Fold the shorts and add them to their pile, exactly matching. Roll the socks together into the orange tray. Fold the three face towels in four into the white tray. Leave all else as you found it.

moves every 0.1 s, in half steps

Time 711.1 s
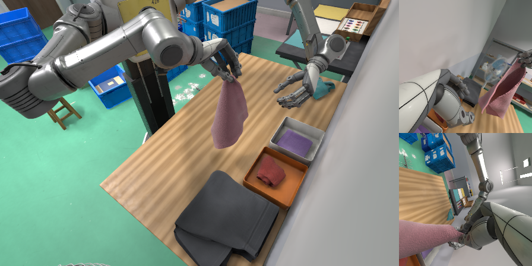C551 R519586377562578491534483592000t517542635i527554636m506554637r489551632e396565345 L566620392417555496495500600039t514477634i525421636m507421635r489420632e573557490

Rt502519493
Rt502519493
Rt502519493
Rt502519493
Rt502519493
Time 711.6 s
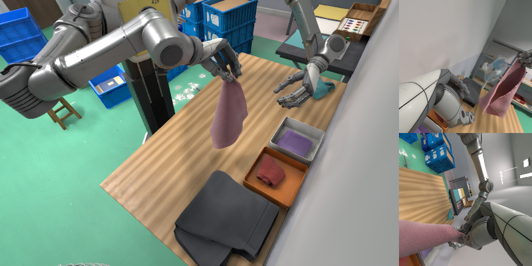C551 R519586377562578491534483592000t517542635i527554636m506554637r489551632e396565345 L566620392417555496495500600039t514477634i525421636m507421635r489420632e573557490

Rt502519493
Rt502519493
Rt502519493
Rt502519493
Rt502519493
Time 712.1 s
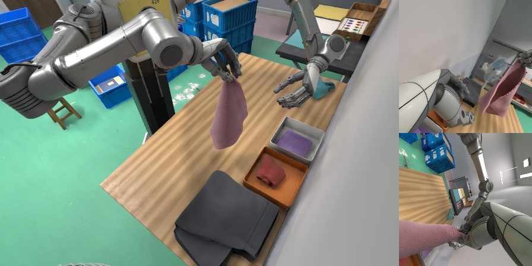C551 R519586377562578491534483592000t517542635i527554636m506554637r489551632e396565345 L566620392417555496495500600039t514477634i525421636m507421635r489420632e573557490

Rt502519493
Rt502519493
Rt502519493
Rt502519493
Rt502519493
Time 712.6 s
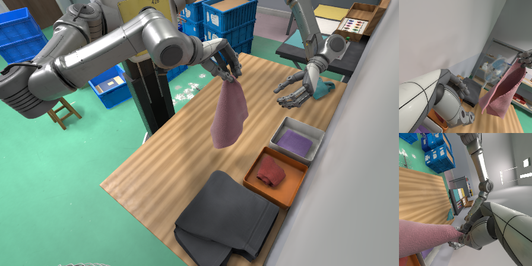C551 R519586377562578491534483592000t517542635i527554636m506554637r489551632e396565345 L566620392417555496495500600039t514477634i525421636m507421635r489420632e573557490

Rt502519493
Rt502519493
Rt502519493
Rt502519493
Rt502519493
Rt502519493
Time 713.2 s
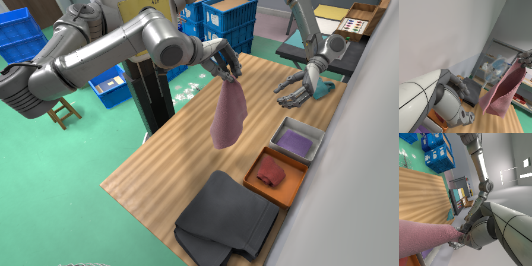C551 R519586377562578491534483592000t517542635i527554636m506554637r489551632e396565345 L566620392417555496495500600039t514477634i525421636m507421635r489420632e573557490

Rt502519493
Rt502519493
R496498502503500497500t502519493
R496498500507500495500t502519493
R497500499510500493500t502519493
R497500499514500492500t502519493
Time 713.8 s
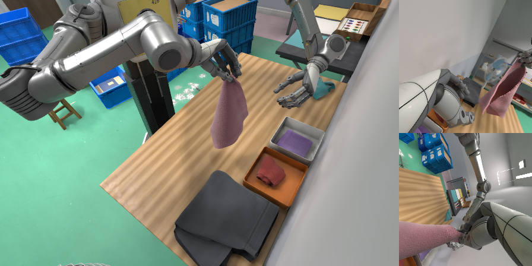C551 R519586377565576495534478592000t517542635i527554636m506554637r489551632e395567345 L566620392417555496495500600039t514477634i525421636m507421635r489420632e573557490

R498500501517502493500t502519493
R496498500517502493500t502519493
R496498500516500491500t502519493e494526501
R496500500516500491500t502519493
R498500501512500493500t502519493
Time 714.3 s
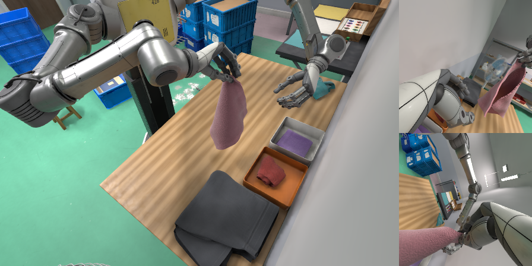C551 R519586376570571505532463587000t517542635i527554636m506554637r489551632e392574345 L566620392417555496495500600039t514477634i525421636m507421635r489420632e573557490

R498500501510500493500t502519493
Rt502519493
Rt502519493
Rt502519493
Rt502519493
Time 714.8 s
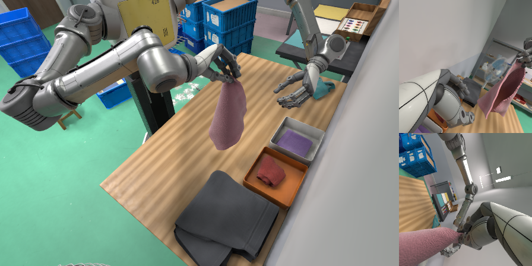C551 R519586376572569508531458585000t517542635i527554636m506554637r489551632e391577345 L566620392417555496495500600039t514477634i525421636m507421635r489420632e573557490

Rt502519493
Rt502519493
Rt502519493
R498498505t502519493
Rt502519493
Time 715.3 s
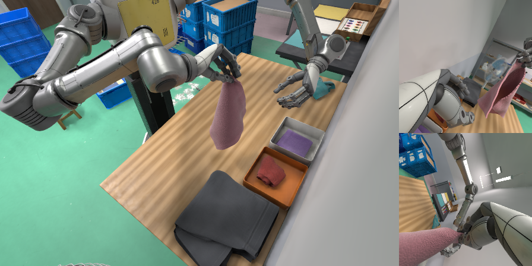C551 R519586377572569508531458585000t517542635i527554636m506554637r489551632e391577345 L566620392417555496495500600039t514477634i525421636m507421635r489420632e573557490

R499498503t502519493
Rt502519493
Rt502519493
Rt502519493
Rt502519493
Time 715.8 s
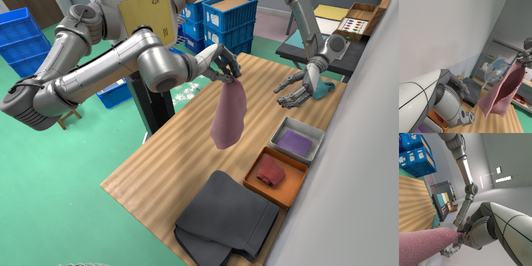C551 R519586377572569508531458585000t517542635i527554636m506554637r489551632e391577345 L566620392417555496495500600039t514477634i525421636m507421635r489420632e573557490

Rt502519493
Rt502519493
Rt502519493
Rt502519493
Rt502519493
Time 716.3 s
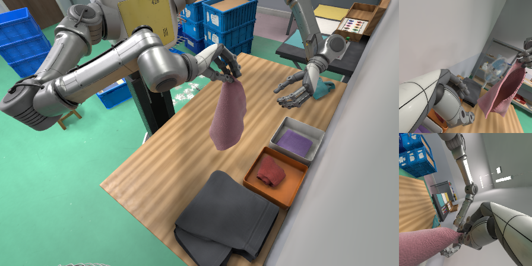C551 R519586377572569508531458585000t517542635i527554636m506554637r489551632e391577345 L566620392417555496495500600039t514477634i525421636m507421635r489420632e573557490

Rt502519493
Rt502519493
Rt502519493
Rt502519493
Rt502519493
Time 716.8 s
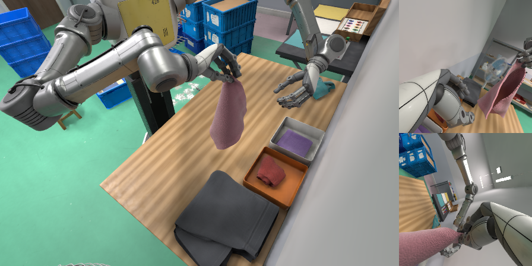C551 R519586377572569508531458585000t517542635i527554636m506554637r489551632e391577345 L566620392417555496495500600039t514477634i525421636m507421635r489420632e573557490

Rt502519493
Rt502519493
Rt502519493
Rt502519493
Rt502519493
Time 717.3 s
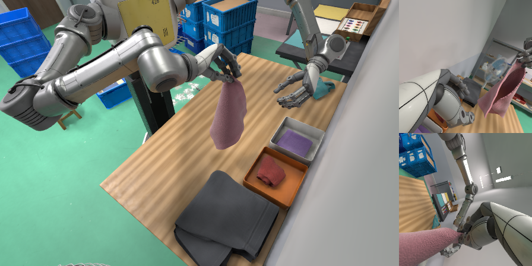C551 R519586377572569508531458585000t517542635i527554636m506554637r489551632e391577345 L566620392417555496495500600039t514477634i525421636m507421635r489420632e573557490

Rt502519493
Rt502519493
Rt502519493
Rt502519493
Rt502519493
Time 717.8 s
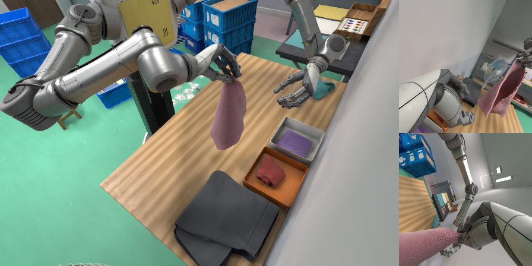C551 R519586377572569508531458585000t517542635i527554636m506554637r489551632e391577345 L566620392417555496495500600039t514477634i525421636m507421635r489420632e573557490

Rt502519493
Rt502519493
Rt502519493 Lt500499500i500501500m500501500r500501500
Rt502519493 L493496505500496500500
Rt502519493 L488494507500494500500t500499500i500501500r500502500
Rt502519493 L483490512500490500500r500501500
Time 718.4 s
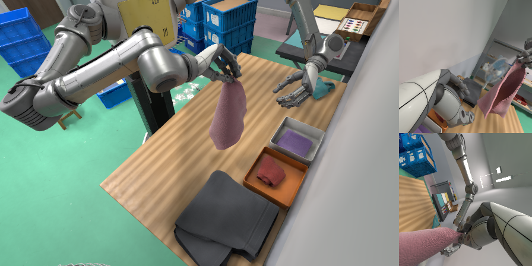C551 R519586377572569508531458585000t517542635i527554636m506554637r489551632e391577345 L565620392417555494493500600038t514477634i525422636m507422635r489422632e573556492

Rt502519493 L479486516499488498500t500499500i500501500r500501500
Rt502519493 L475484517499484498500t500499500m500501500
Rt502519493 L472484516499484498500t500498500i500501500r500501500
Rt502519493 L470484517500482500500t500497499i500502500r500501500
Rt502519493 L469484518500482500500t500498500r500501500
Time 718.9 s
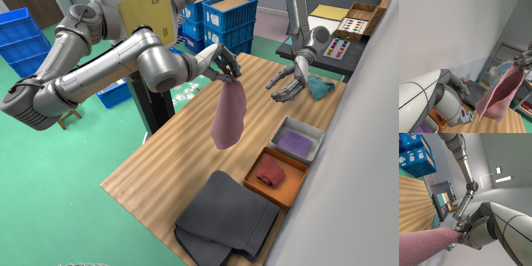C551 R519586377572569508531458585000t517542635i527554636m506554637r489551632e391577345 L559617396419556483479500598035t514475634i525424636m507423635r489423632e575550504

Rt502519493 L469484520500482500500t500498500r500501500
Rt502519493 L469484520500480500500t500494499i500503499m500502500r500502500
Rt502519493 L467486519499480498500t500499500i500501500
Rt502519493 L467486519499482498500m500501500
Rt502519493 L468488516500482500500t500501500r500501500
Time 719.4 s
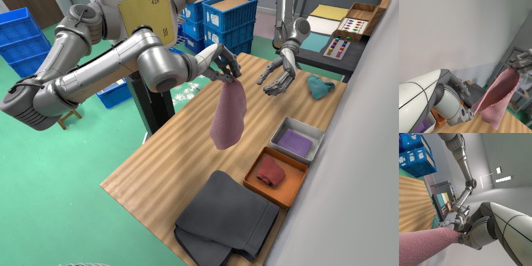C551 R519586377572569508531458585000t517542635i527554636m506554637r489551632e392577345 L551613400424557469463501593030t515471634i525426635m506425635r489425631e576550519

Rt502519493 L468490516500482500500i500501500m500501500
Rt502519493 L466494512500482500500t500498500m500501500
Rt502519493 L464494507500482500500t500494499i500503499r500501500
Rt502519493 L457494501500482500500t500500501i500501500m500502500
Rt502519493 L455494496500482500500t500498500i500502500m500501500r500501500
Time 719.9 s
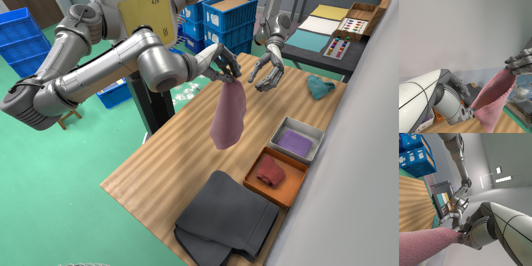C551 R519586377572569508531458585000t517542635i527554636m506554637r489551632e392577345 L543612401430557457448500585025t516468634i525428635m506426635r489426631e577563529

Rt502519493 L452496490498482501500t499503500i500499500m500501500
Rt502519493 L452496486498482501500t500501500i500500501r500501500
Rt502519493 L459496485498486501500i500500501m500501500
Rt502519493 L462496484500490500500i500501500
Rt502519493 L468498481500494500500m500501500
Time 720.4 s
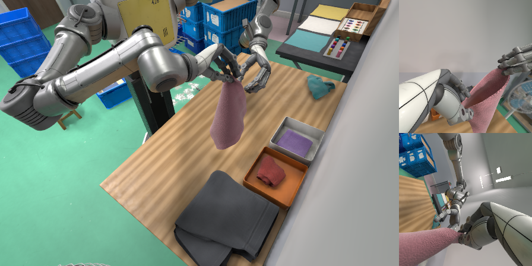C551 R519586377572569508531458585000t517542635i527554636m506554637r489551632e392577345 L533611397437557448437500577026t515470634i525428636m506428635r489428631e577577527

Rt502519493 L472502480
Rt502519493 L476506480500498500500
Rt502519493 L476508480
Rt502519493 L479508481
Rt502519493 L481510482500498500500
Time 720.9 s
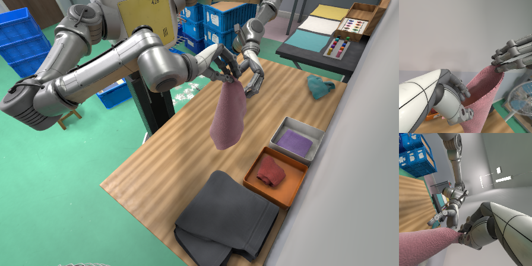C551 R519586377572569508531458585000t517542635i527554636m506554637r489551632e392577345 L527613391438557447435500576025t515470634i525429635m506428635r489428631e577583519

Rt502519493 L483508486
Rt502519493 L486506488
Rt502519493 L491502493
Rt502519493
Rt502519493
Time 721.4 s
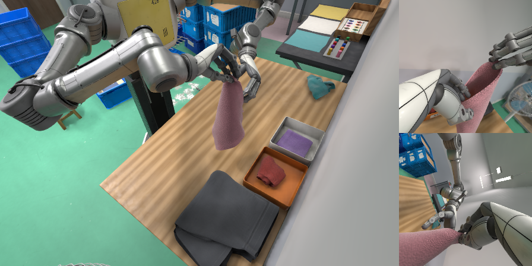C551 R519586377572569508531458585000t517542635i527554636m506554637r489551632e392577345 L524615388438557446435500576025t515470634i525429635m506428635r489428631e576587515

Rt502519493
Rt502519493
Rt502519493
Rt502519493 L498498501
Rt502519493 L497498499
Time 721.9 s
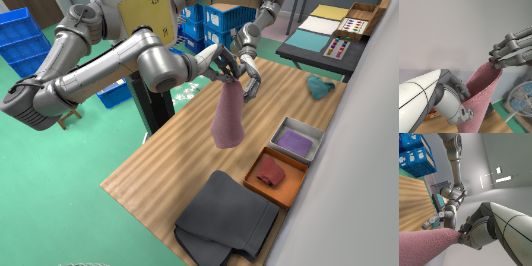C551 R519586377572569508531458585000t517542635i527554636m506554637r489551632e392577345 L524615389438557446435500576025t515470634i525429635m506428635r489428631e576587515

Rt502519493
Rt502519493
Rt502519493
Rt502519493
Rt502519493
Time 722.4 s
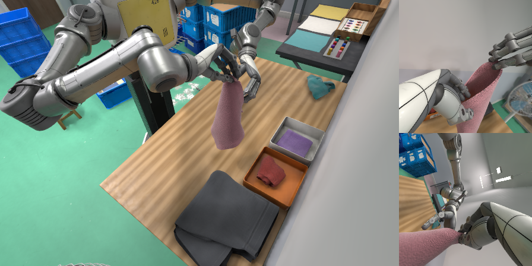C551 R519586377572569508531458585000t517542635i527554636m506554637r489551632e392577345 L524614388438557446435500576025t515470634i525429635m506428635r489428631e576587515

Rt502519493
Rt502519493
Rt502519493
Rt502519493
Rt502519493
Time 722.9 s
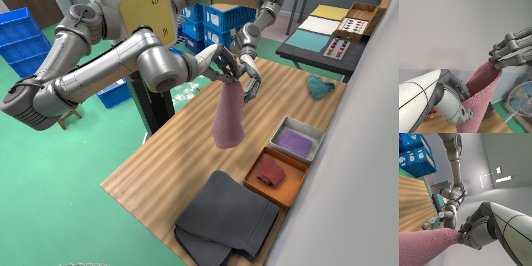C551 R519586377572569508531458585000t517542635i527554636m506554637r489551632e392577345 L524614388438557446435500576025t515470634i525429635m506428635r489428631e576587515

Rt502519493
Rt502519493
Rt502519493
Rt502519493
Rt502519493
Rt502519493
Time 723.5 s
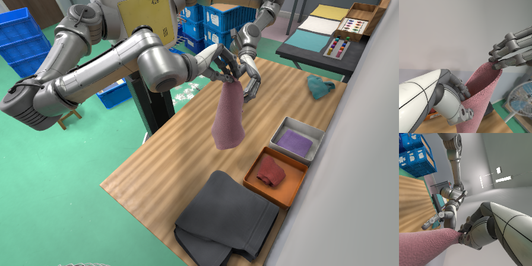C551 R519586377572569508531458585000t517542635i527554636m506554637r489551632e392577345 L524614388438557446435500576025t515470634i525429635m506428635r489428631e576587515

Rt502519493
Rt502519493
Rt502519493
Rt502519493
Rt502519493
Rt502519493
Rt502519493
Rt502519493
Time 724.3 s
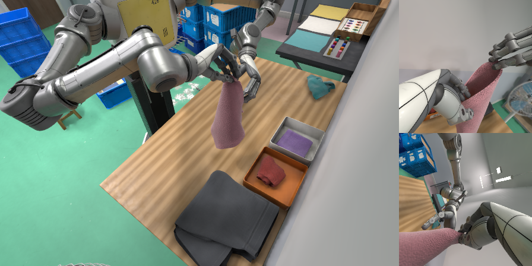C551 R519586377572569508531458585000t517542635i527554636m506554637r489551632e392577345 L524614388438557446435500576025t515470634i525429635m506428635r489428631e576587515

Rt502519493 L498500501498504501500i500499500
Rt502519493 L499506498498510501500
Rt502519493 L499510494499518503500t500501500
Rt502519493 L499514492499524503500
Rt502519493 L500516491499524503500m500499500r500499500
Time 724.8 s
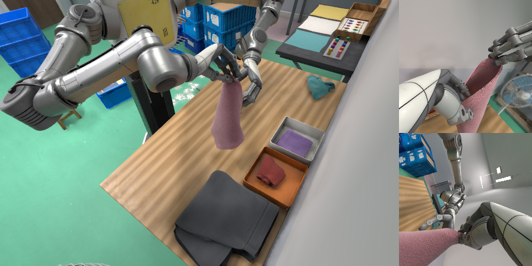C551 R519586377572569508531458585000t517542635i527554636m506554637r489551632e392577345 L524617387430555455446500584027t515471634i525428635m506428635r489428631e576584514

Rt502519493 L501516493497524503500
Rt502519493 L502516495497522503500
Rt502519493 L504518498499520503500
Rt502519493 L504518500499520503500i500499500
Rt502519493 L506520499499520503500
